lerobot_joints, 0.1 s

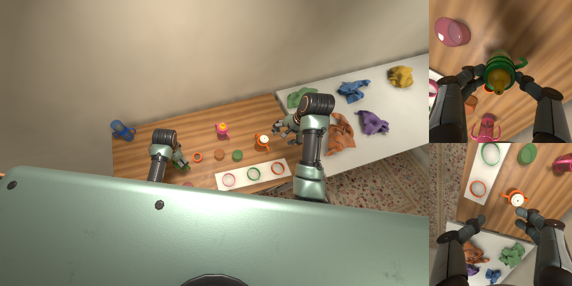R joints 10 3 106 4 -112 -49, 468 -246 248, 7 2 -100, 64 77 6, 51, tips 0 -35 145, 12 33 146, -12 34 146. L joints -11 -4 103 -4 -92 -125, 353 215 110, 0 0 -100, 56 83 0, 47, tips 0 32 145, 12 -33 146, -12 -32 146. Torso joints 930. Base. Camera 112 6 874, 42 5 -91, 12 -99 0
{"right_j1.pos": 9.6, "right_j2.pos": 2.7, "right_j3.pos": 106.0, "right_j4.pos": 4.1, "right_j5.pos": -111.6, "right_j6.pos": -49.1, "right_grip.pos": 40, "right_thumb_x.pos": 0.0, "right_thumb_y.pos": -34.6, "right_thumb_z.pos": 145.4, "right_index_x.pos": 11.5, "right_index_y.pos": 33.5, "right_index_z.pos": 146.4, "right_middle_x.pos": -11.5, "right_middle_y.pos": 33.6, "right_middle_z.pos": 146.2, "left_j1.pos": -11.3, "left_j2.pos": -4.5, "left_j3.pos": 103.2, "left_j4.pos": -4.2, "left_j5.pos": -91.9, "left_j6.pos": -125.4, "left_grip.pos": 38, "left_thumb_x.pos": 0.0, "left_thumb_y.pos": 32.0, "left_thumb_z.pos": 144.9, "left_index_x.pos": 11.5, "left_index_y.pos": -32.9, "left_index_z.pos": 146.4, "left_middle_x.pos": -11.5, "left_middle_y.pos": -32.1, "left_middle_z.pos": 146.1, "t1.pos": 930.5, "forward.pos": 0.0, "left.pos": 0.0, "turn_left.pos": 0.0}

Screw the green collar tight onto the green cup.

{"right_j1.pos": 9.7, "right_j2.pos": 2.6, "right_j3.pos": 105.9, "right_j4.pos": 4.0, "right_j5.pos": -111.6, "right_j6.pos": -49.2, "right_grip.pos": 41, "right_thumb_x.pos": 0.0, "right_thumb_y.pos": -34.7, "right_thumb_z.pos": 145.4, "right_index_x.pos": 11.5, "right_index_y.pos": 33.8, "right_index_z.pos": 146.4, "right_middle_x.pos": -11.5, "right_middle_y.pos": 33.9, "right_middle_z.pos": 146.2, "left_j1.pos": -11.5, "left_j2.pos": -5.0, "left_j3.pos": 102.3, "left_j4.pos": -5.3, "left_j5.pos": -91.0, "left_j6.pos": -154.5, "left_grip.pos": 26, "left_thumb_x.pos": 0.0, "left_thumb_y.pos": 10.5, "left_thumb_z.pos": 138.9, "left_index_x.pos": 11.5, "left_index_y.pos": -13.8, "left_index_z.pos": 142.5, "left_middle_x.pos": -11.5, "left_middle_y.pos": -15.3, "left_middle_z.pos": 142.4, "t1.pos": 930.1, "forward.pos": 0.0, "left.pos": 0.2, "turn_left.pos": 0.0}
